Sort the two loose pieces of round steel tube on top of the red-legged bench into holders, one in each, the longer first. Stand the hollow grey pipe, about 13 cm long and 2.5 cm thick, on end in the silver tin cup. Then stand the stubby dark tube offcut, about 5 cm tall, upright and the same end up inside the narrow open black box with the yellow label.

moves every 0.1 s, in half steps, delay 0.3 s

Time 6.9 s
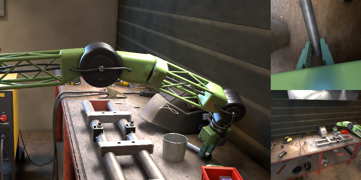C515 R570641541480594529583500556025e473548506

R493426491474498483500
R493434491471500482500
R493444491471500482500
R489446491471500480500
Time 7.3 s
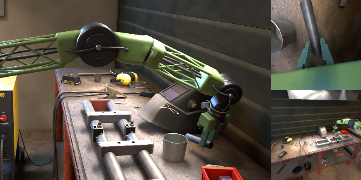C515 R570626540489598517582500557025e467527510

R487450488470500479500
R487454490470500479500
R484460491471500482500
R482462491471500482500
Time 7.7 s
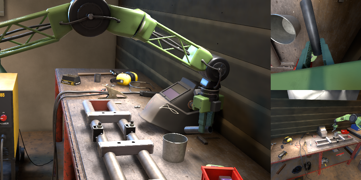C515 R568614538504600495582500557025e459508517

R480466490470500479500
R480470490470500479500
R478470491471500480500
R476474490471502482500
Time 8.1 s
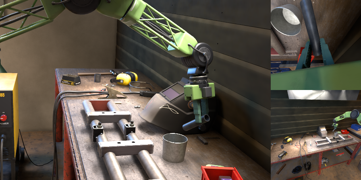C515 R565605536519594472582500557025e451495524

R475474492469502481500
R475480492470500479500
R473480493471500480500
R471480492471500480500
